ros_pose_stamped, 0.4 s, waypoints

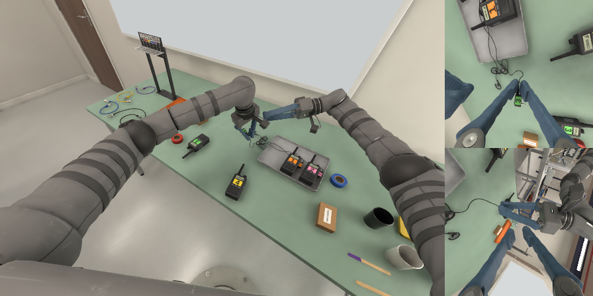R 670 -108 202, -6 95 -30, -54 22 81, 19. L 640 -46 118, 22 -20 -95, -57 77 -30, 3. Camera 98 9 625, 67 8 -74, 11 -99 0
right_pose: {position: {x: 0.6700, y: -0.1080, z: 0.2020}, orientation: {x: -0.243, y: 0.768, z: 0.575, w: 0.142}}
right_gripper: {position: 0.0185}
left_pose: {position: {x: 0.6397, y: -0.0465, z: 0.1184}, orientation: {x: -0.312, y: 0.938, z: -0.133, w: 0.075}}
left_gripper: {position: 0.0028}

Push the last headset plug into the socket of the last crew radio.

right_pose: {position: {x: 0.6711, y: -0.0835, z: 0.1884}, orientation: {x: -0.243, y: 0.769, z: 0.574, w: 0.142}}
left_pose: {position: {x: 0.6331, y: -0.0391, z: 0.1447}, orientation: {x: 0.008, y: 0.991, z: -0.096, w: 0.095}}
left_gripper: {position: 0.0003}
